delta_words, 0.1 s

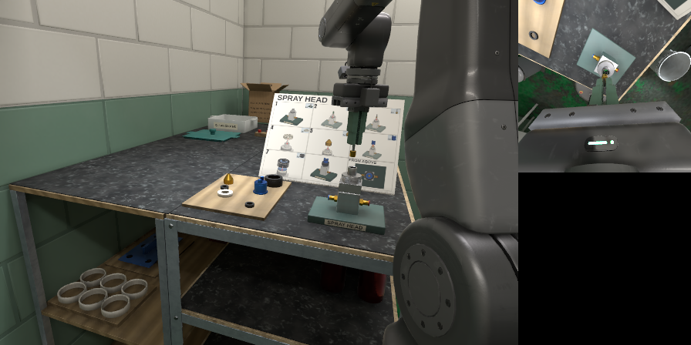R 220 133 708, 0 100 0, 96 0 29, 5. Base. Camera 1237, 1 30 96, 100 -3 0

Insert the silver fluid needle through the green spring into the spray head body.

R right 4 down 11 tipaway 0 open 1 B500500500
